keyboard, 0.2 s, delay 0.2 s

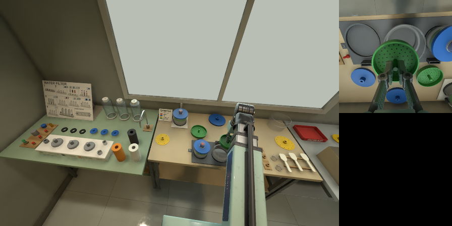R 355 651 479, 1 100 1, -99 1 13, 11. Base. Camera 801, 0 67 74, 100 0 0

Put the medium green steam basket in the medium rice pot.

> a1 f1 s1 x5
